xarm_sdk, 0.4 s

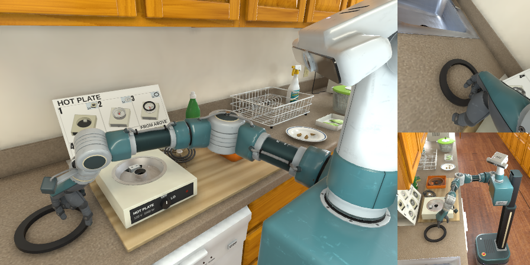R 543 279 53, -7 -5 -100, 84 53 -9, 46, tips 15 5 124, 14 89 126, 6 43 74, -10 41 66, -22 40 59. Base. Camera -20 322 493, 72 -57 -40, -62 -79 0
arm.set_servo_cartesian([543.4, 279.1, 53.1, -175.0, 0.3, 122.5])
arm.set_gripper_position(405)
arm.move_thumb(14.6, 5.2, 123.9)
arm.move_index(14.5, 88.5, 125.9)
arm.move_middle(6.2, 43.2, 74.0)
arm.move_ring(-9.9, 40.7, 66.0)
arm.move_little(-21.6, 39.6, 59.2)
base.move(0.0, 0.0, 0.0)

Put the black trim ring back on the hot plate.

arm.set_servo_cartesian([543.5, 279.5, 43.6, -175.3, -0.2, 124.5])
arm.set_gripper_position(409)
arm.move_thumb(14.6, 5.0, 123.8)
arm.move_index(14.5, 88.7, 125.9)
arm.move_middle(6.2, 43.6, 73.4)
arm.move_ring(-9.9, 40.7, 66.1)
arm.move_little(-21.3, 39.6, 58.9)
base.move(0.0, 0.1, 0.0)
